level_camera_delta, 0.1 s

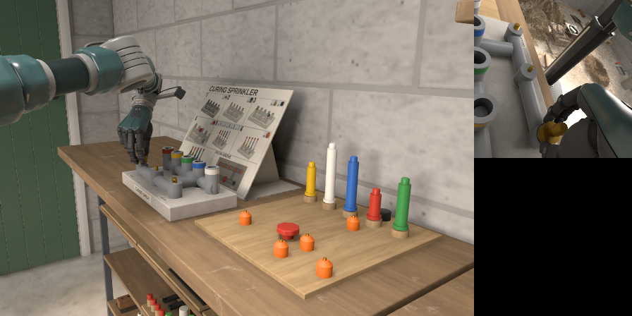R -258 240 1030, 0 100 0, -19 0 -98, 21, tips 14 28 124, 24 63 125, 7 65 125, -10 43 56, -22 42 51. Base. Camera 322, 0 23 97, 100 0 0

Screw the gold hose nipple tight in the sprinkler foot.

R501500500501554501485t503521494i498491497m499492497r500500500l501500500 B500500500
